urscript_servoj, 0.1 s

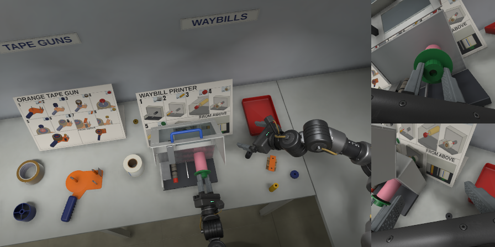R joints 63 51 -60 113 -60 -31 -75, 612 -254 258, 64 30 -71, 43 -90 1, 110. L joints 2 -8 -40 85 26 0 134, 560 -34 114, 97 -25 0, -19 -73 -65, 33. Torso joints 875. Camera 300 134 1293, 40 -16 -90, -40 -92 -2
servoj([1.1064, 0.8974, -1.0461, 1.9684, -1.0505, -0.5479, -1.3005]) # right
rq_move(0) # right
servoj([0.0364, -0.1353, -0.6976, 1.4861, 0.4506, 0.0053, 2.3445]) # left
rq_move(180) # left
set_torso([0.875])

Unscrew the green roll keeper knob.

servoj([1.1061, 0.8985, -1.0459, 1.9703, -1.0504, -0.5481, -1.2997]) # right
servoj([0.0346, -0.1365, -0.6999, 1.4846, 0.4528, 0.0162, 2.3419]) # left
rq_move(255) # left
